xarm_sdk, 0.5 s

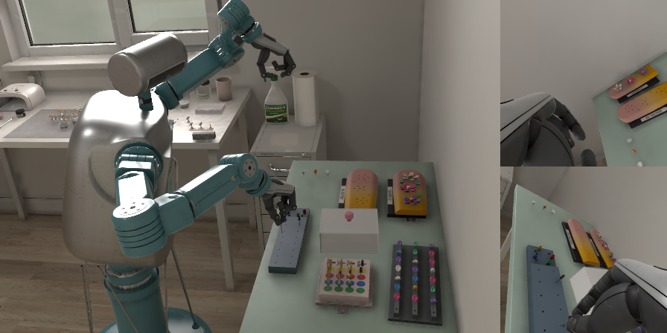R 460 -286 97, 5 3 -100, 88 47 6, 0, tips 16 36 125, 17 52 126, 7 43 69. L 515 83 336, 0 0 -100, -100 0 0, 7, tips 18 -31 106, 18 -63 108, 7 -43 74. Base. Camera 338 -1524 879, 4 89 -45, 99 -9 -9
right.set_servo_cartesian([459.8, -286.0, 97.3, 176.6, 0.0, 117.9])
right.set_gripper_position(0)
right.move_thumb(15.6, 36.3, 125.2)
right.move_index(16.7, 52.1, 125.7)
right.move_middle(6.6, 43.3, 69.2)
left.set_servo_cartesian([514.7, 83.4, 336.0, -179.9, -0.1, -90.2])
left.set_gripper_position(66)
left.move_thumb(17.5, -30.6, 106.3)
left.move_index(17.9, -62.9, 107.9)
left.move_middle(6.6, -43.2, 73.6)
base.move(0.0, 0.0, 0.0)

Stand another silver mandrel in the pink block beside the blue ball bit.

right.set_servo_cartesian([517.3, -366.7, 116.3, 176.7, 0.0, 118.0])
right.move_thumb(16.5, 42.3, 123.7)
right.move_index(17.2, 51.4, 124.7)
right.move_middle(6.5, 43.3, 69.1)
left.set_servo_cartesian([514.8, 83.3, 336.0, -179.9, -0.1, -90.2])
left.move_thumb(17.4, -30.4, 106.5)
left.move_index(18.5, -63.0, 107.9)
left.move_middle(6.6, -43.2, 73.4)
base.move(0.1, -0.3, 0.0)
